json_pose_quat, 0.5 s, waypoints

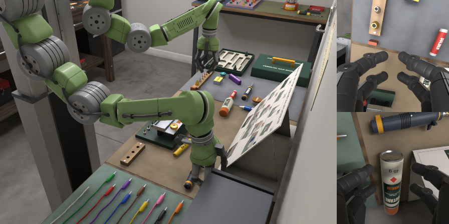R 613 -91 934, 20 17 -97, 1 98 17, 56, tips 18 -36 147, 18 36 146, -18 36 147, -18 -36 147. L 361 438 995, 0 0 -100, 97 23 0, 14, tips 18 15 147, 18 -15 147, -18 -15 147, -18 15 147. Base. Camera 791 -670 1551, -41 72 -56, 87 49 1
{"right": {"position": [0.613, -0.091, 0.934], "rotation": [0.100, 0.013, 0.991, 0.086], "gripper": 0.056, "thumb": [0.018, -0.036, 0.147], "index": [0.018, 0.036, 0.146], "middle": [-0.018, 0.036, 0.147], "ring": [-0.018, -0.036, 0.147]}, "left": {"position": [0.361, 0.438, 0.995], "rotation": [0.001, 0.621, 0.784, 0.000], "gripper": 0.014, "thumb": [0.018, 0.015, 0.147], "index": [0.018, -0.015, 0.147], "middle": [-0.018, -0.015, 0.147], "ring": [-0.018, 0.015, 0.147]}, "base": [0.000, 0.000, 0.000]}

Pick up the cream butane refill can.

{"right": {"position": [0.624, -0.085, 0.886], "rotation": [0.105, 0.036, 0.990, 0.084], "index": [0.018, 0.036, 0.147], "ring": [-0.018, -0.035, 0.146]}, "left": {"gripper": 0.015, "index": [0.018, -0.016, 0.147]}}
